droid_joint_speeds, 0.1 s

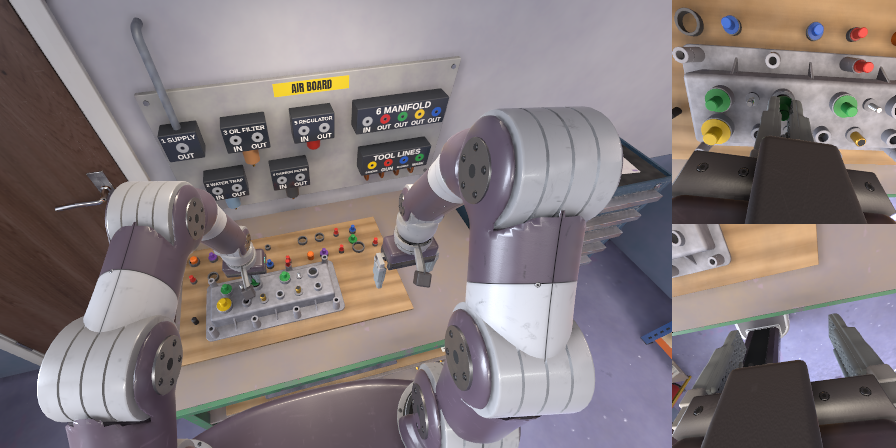R joints 10 5 20 124 0 31 -10, 338 -238 251, 0 0 -100, 0 -100 0, 94. L joints -12 39 26 90 -6 13 12, 501 96 109, 21 -2 -98, -10 -99 0, 12. Torso joints 779. Base. Camera 18 -18 851, 63 -15 -76, -23 -97 0

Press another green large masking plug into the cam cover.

[0.00, 0.00, 0.00, 0.00, 0.00, 0.00, 0.00, 0.00, 0.00, 0.11, 0.03, -0.07, -0.04, -0.07, 0.04, 1.00, 0.000, 0.000, 0.000, 0.00]
